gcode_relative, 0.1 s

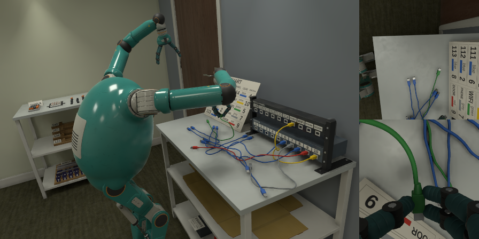R 541 -160 916, 2 6 -100, -60 80 4, 7, tips 0 -13 144, 12 11 146, -12 11 146. L 457 206 1235, 18 5 -98, 95 -27 15, 126, tips 0 75 145, 12 -74 147, -12 -74 147. Base. Camera -367 -1173 1413, 49 80 -35, 82 -56 -11

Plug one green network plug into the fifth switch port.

T1 G91 G1 X-2.5 Y-24.6 Z0.4 A0.4 B-0.1 C-3.7 S0.0
